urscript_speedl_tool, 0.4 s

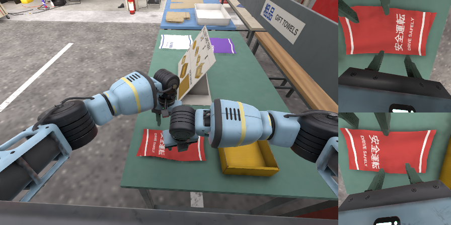R 36 527 297, 0 98 21, 98 -4 19, 57. L -10 525 399, 0 99 -14, -96 4 27, 57. Base. Camera 1396, 0 75 67, 100 0 0

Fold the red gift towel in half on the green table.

speedl(in_tool([-0.021, -0.058, 0.015, -0.04, 0.11, 0.53]), a=5) # right
rq_move(123) # right
speedl(in_tool([-0.007, -0.059, 0.026, -0.01, -0.01, -0.51]), a=5) # left
rq_move(122) # left
set_base([0.000, 0.000, 0.000])
